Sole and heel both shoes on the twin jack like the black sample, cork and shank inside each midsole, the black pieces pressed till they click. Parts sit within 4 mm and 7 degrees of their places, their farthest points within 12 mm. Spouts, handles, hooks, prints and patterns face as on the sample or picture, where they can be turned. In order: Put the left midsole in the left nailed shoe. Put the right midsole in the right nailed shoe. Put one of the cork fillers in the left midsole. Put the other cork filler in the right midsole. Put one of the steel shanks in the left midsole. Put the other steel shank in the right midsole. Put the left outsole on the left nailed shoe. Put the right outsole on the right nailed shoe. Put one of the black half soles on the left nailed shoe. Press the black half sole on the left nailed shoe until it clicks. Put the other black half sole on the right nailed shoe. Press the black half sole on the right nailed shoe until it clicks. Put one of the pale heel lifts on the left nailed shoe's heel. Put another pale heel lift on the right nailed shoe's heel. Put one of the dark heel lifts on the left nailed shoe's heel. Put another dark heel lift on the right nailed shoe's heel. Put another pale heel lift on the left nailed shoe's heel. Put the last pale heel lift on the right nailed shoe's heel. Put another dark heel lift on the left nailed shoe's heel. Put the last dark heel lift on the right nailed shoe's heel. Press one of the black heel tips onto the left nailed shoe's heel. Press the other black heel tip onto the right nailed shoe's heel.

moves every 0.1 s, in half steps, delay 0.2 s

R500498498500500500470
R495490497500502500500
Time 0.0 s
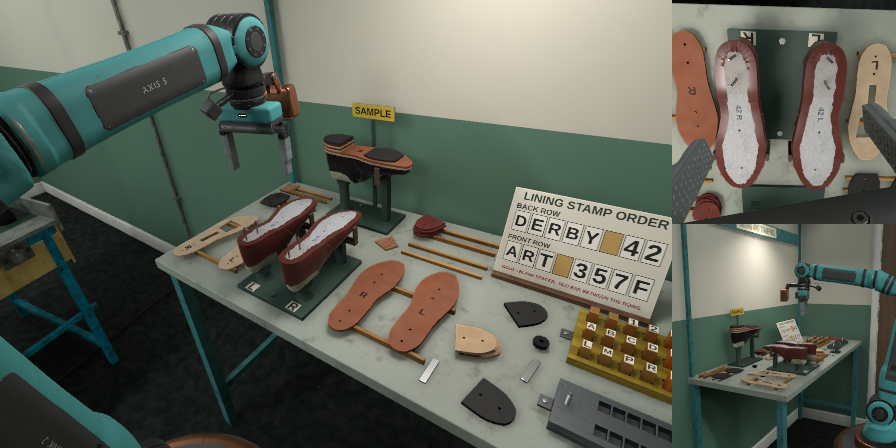C532 R457576426500600500407500537110

R491478495500506500500
R482472489500514500500
R471474482500524500500
R464482479500530500500
R462494478500532500500
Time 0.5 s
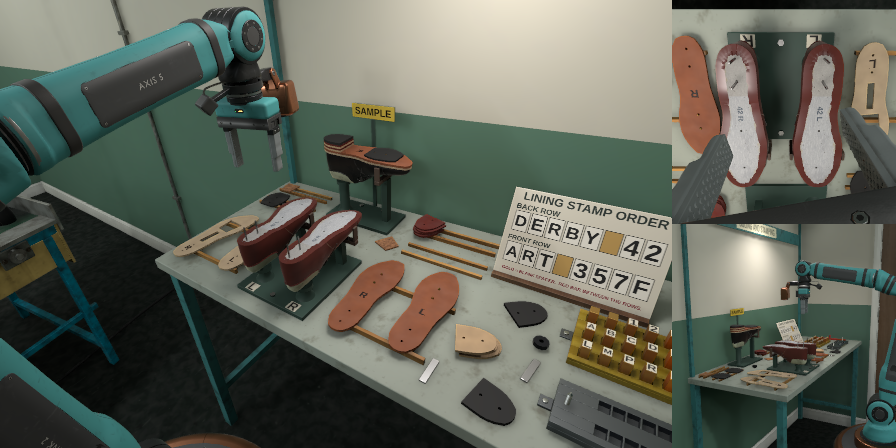C532 R455572425500600500409500542080

R467506481500528500500
R473518484500522500500
R482520491500516500500
R491514493
hold
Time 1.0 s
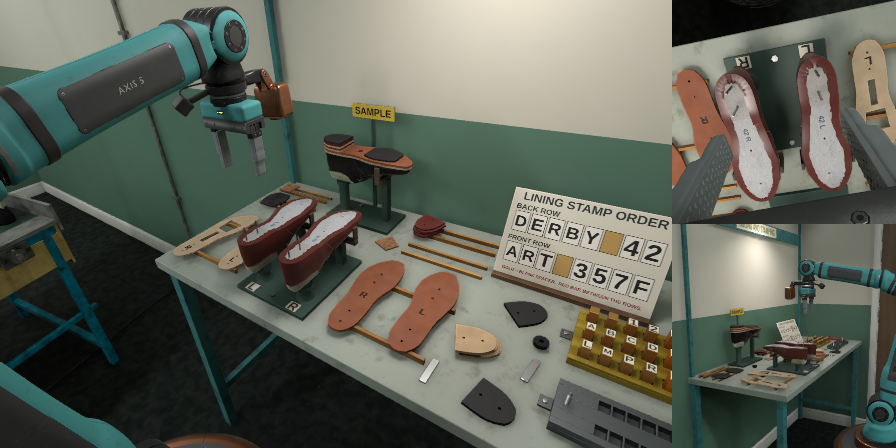C532 R449574421500600500418500558080

hold
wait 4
R497496496
hold
hold
hold
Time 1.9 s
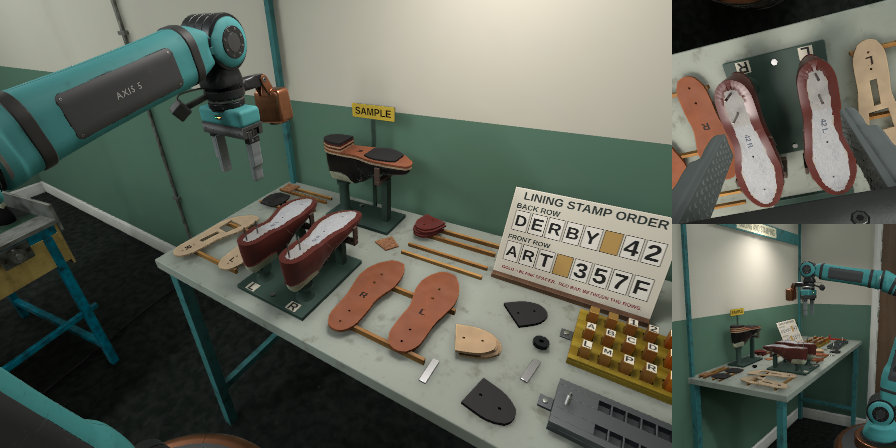C532 R449575421500600500419500559080

R498496500
R493490509
R485488521502498500500
R472506541502496500500
R459534559502494500500
R449566575500494500500
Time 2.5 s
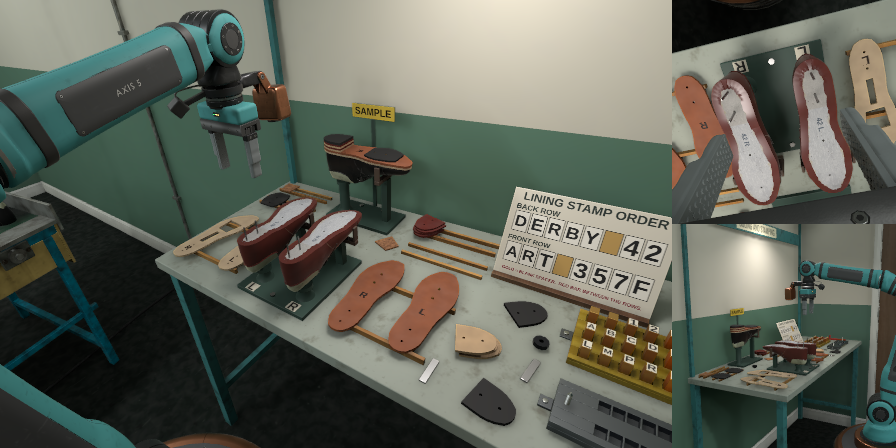C532 R447574424500600500419500559080

R445590584500494500500
R443604584500494500500
R442610582502494500500
R442616580502494500500
R444620578502494500500
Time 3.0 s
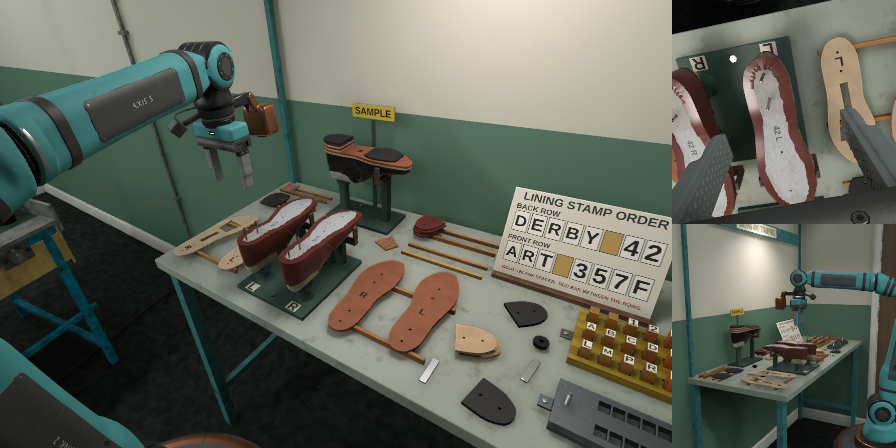C532 R437590439501600500417501555080

R445622574
R450626567500496502500
R461632557500496502500
R473636545
R484626529502496500500
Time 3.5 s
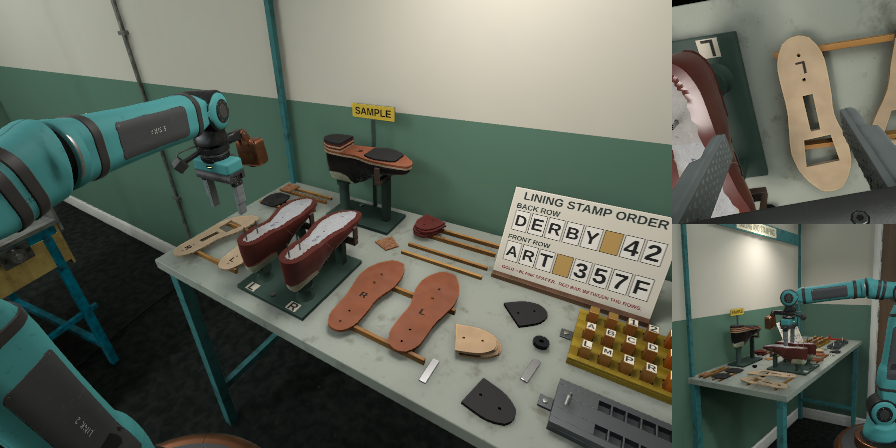C532 R426615454501600500415501552080

R494612515
R499586506
R500564502
R500538500
hold
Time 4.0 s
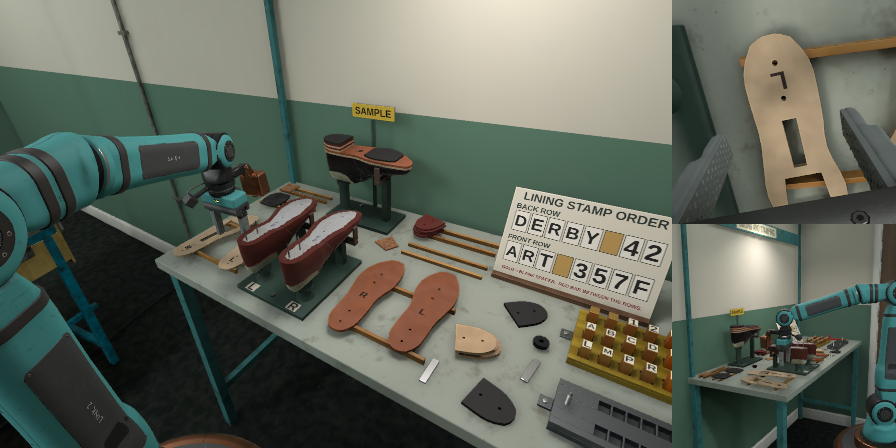C532 R425636458501600500414501551080

hold
hold
hold
R503512504
R506528509
R508542513
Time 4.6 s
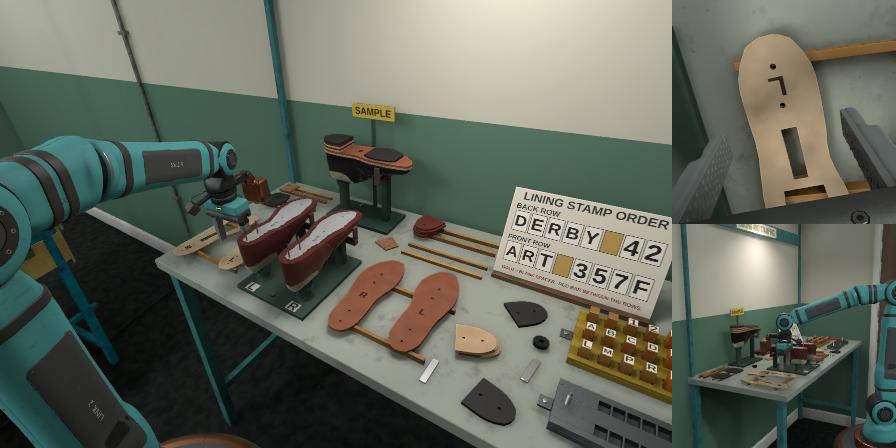C532 R425639458501600500414500551080

R508548513
R505544507
R503536504
R500522500
hold
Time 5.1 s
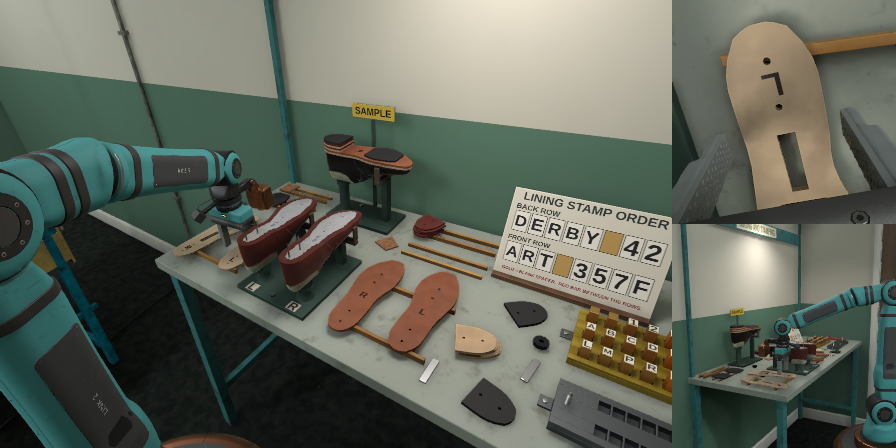C532 R426647460501600500414500551080

hold
hold
R500498498500500502474
hold
hold
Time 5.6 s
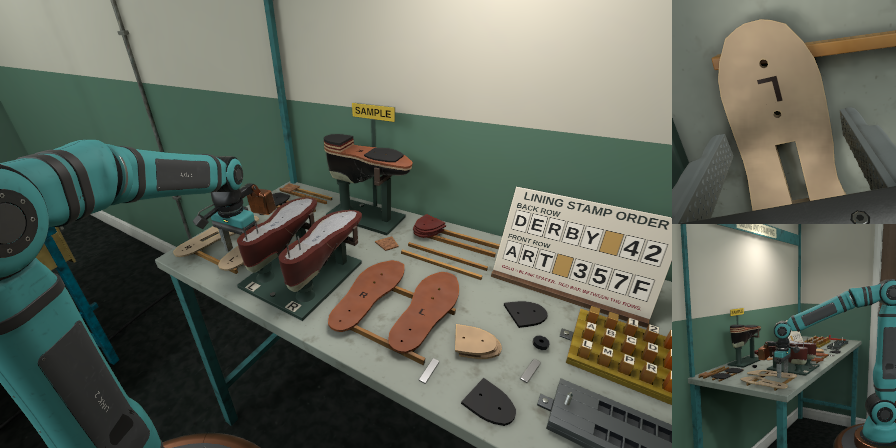C532 R426649460501600500414500551071

hold
hold
R500498498500500500500
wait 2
R500478498
R500454498
R500420498500498500500
R499392496500496500500
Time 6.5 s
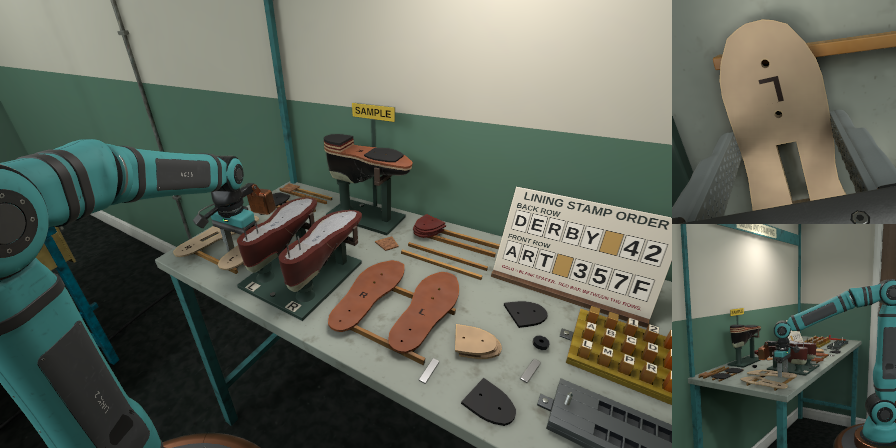C532 R426647460500600500414500551066

R503372491500494500500
R508362485
R520362472
R534366462500502500500
R552378449500508500500
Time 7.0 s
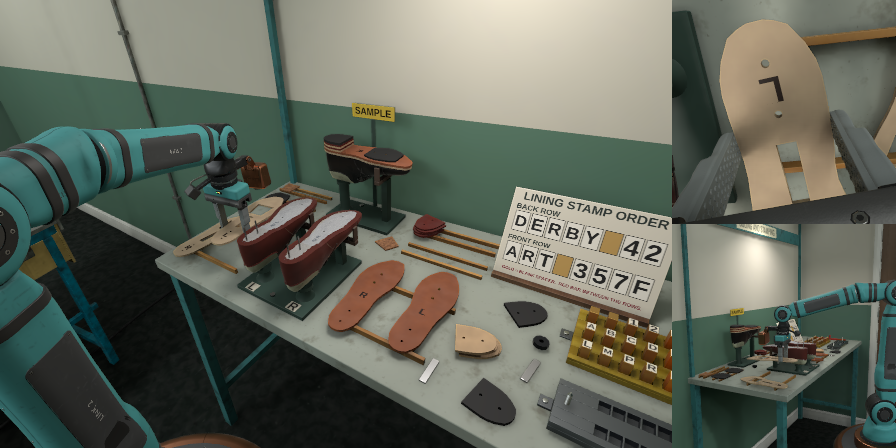C532 R427624459500600500413500548066

R569392436500512500500
R579414426500514500500
R585438421500516498500
R578470429500514498500
R563502441500510498500
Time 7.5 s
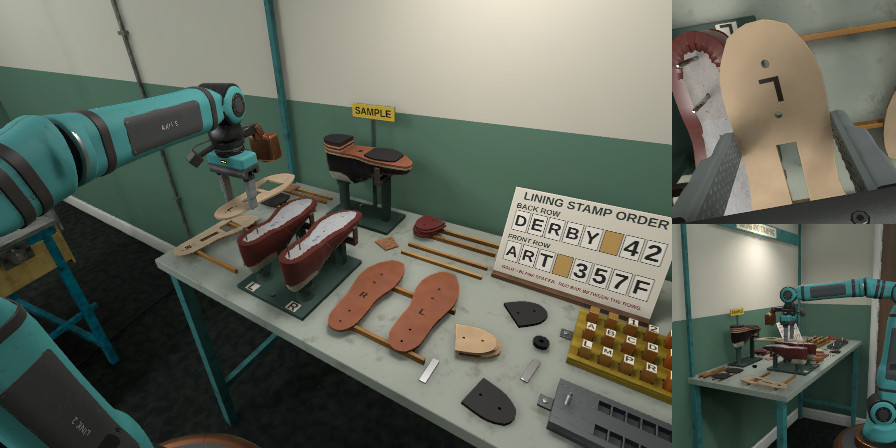C532 R440604447499600501416499555066

R542524461
R522532476
R510524488500502498500
hold
hold
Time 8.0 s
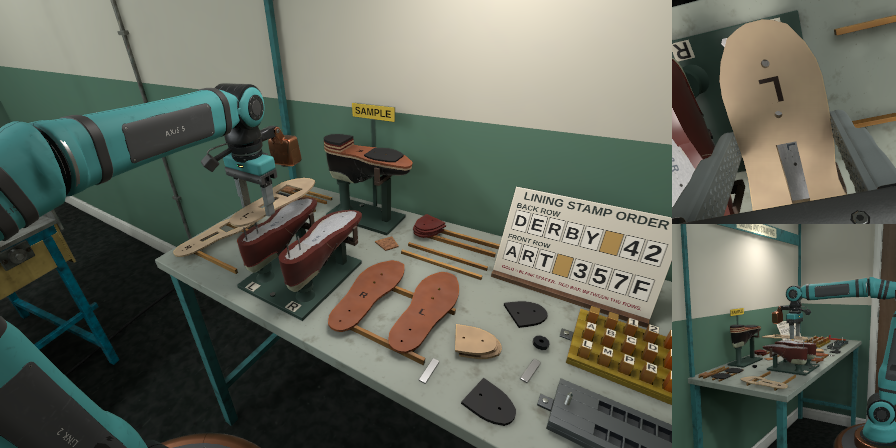C532 R449607440500600500419500558066

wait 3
R500500500
R498502500
R498506500
R498510498
R500512498
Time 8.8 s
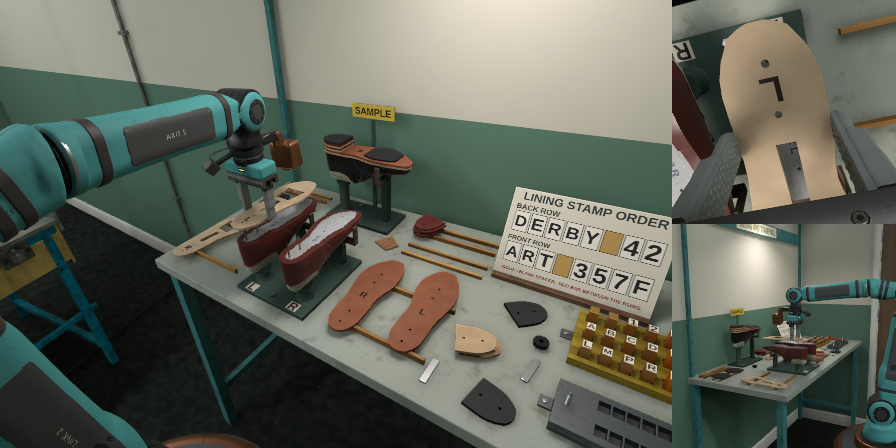C532 R449608440500600500419500559066

R500512498
R500512498502500500500
R500514498
R500516498
R500518498
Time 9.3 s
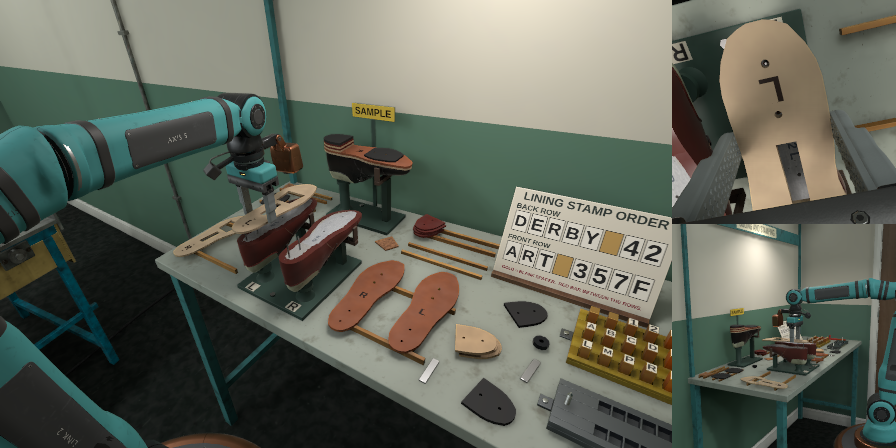C532 R449610440500600500419500559066

R500520498
R500520498
R500522498
R500522498
R498522498
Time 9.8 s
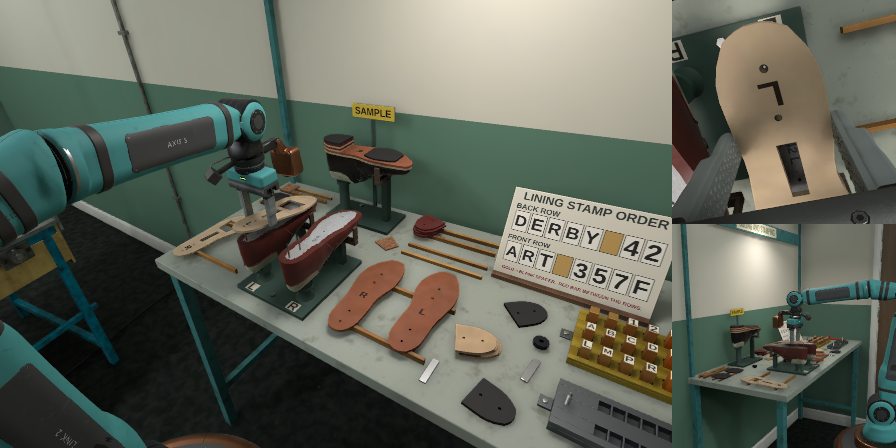C532 R449613440501600502419500559066

R497524496
R497524496
R500524498
R500520498
R500520498
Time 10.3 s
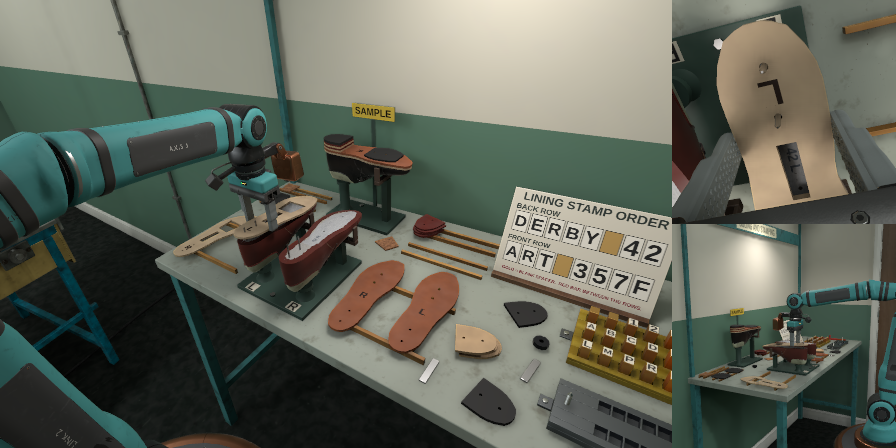C532 R449616440501600502419500559066

hold
R500516498
hold
hold
hold
